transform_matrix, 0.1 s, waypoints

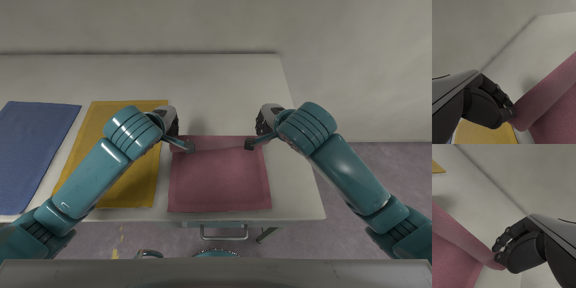R 450 -130 929, 10 1 -100, 100 0 10, 0, tips 15 43 122, 27 52 124, 5 55 125. L 443 117 929, 10 0 -99, -99 0 -10, 0, tips 19 -41 123, 22 -56 126, 5 -53 124. Base. Head 0 57. Camera 129 0 1375, 54 0 -84, 0 -100 0
right matrix: -0.001 0.995 0.098 0.450 1.000 0.001 0.005 -0.130 0.005 0.098 -0.995 0.929; gripper: 0.000; thumb: 0.015 0.043 0.122; index: 0.027 0.052 0.124; middle: 0.005 0.055 0.125
left matrix: 0.000 -0.995 0.101 0.443 -1.000 0.000 0.002 0.117 -0.002 -0.101 -0.995 0.929; gripper: 0.000; thumb: 0.019 -0.041 0.123; index: 0.022 -0.056 0.126; middle: 0.005 -0.053 0.124
base: 0.000 0.000 0.000
head: 0.000 0.998

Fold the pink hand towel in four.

right matrix: -0.002 0.997 0.083 0.398 1.000 0.002 0.000 -0.132 0.000 0.083 -0.997 0.902; thumb: 0.019 0.069 0.109; index: 0.020 0.036 0.116; middle: 0.005 0.044 0.120
left matrix: -0.004 -0.996 0.086 0.390 -1.000 0.004 -0.004 0.115 0.003 -0.086 -0.996 0.903; thumb: 0.020 -0.067 0.110; index: 0.020 -0.035 0.115; middle: 0.005 -0.045 0.120
head: 0.000 0.990
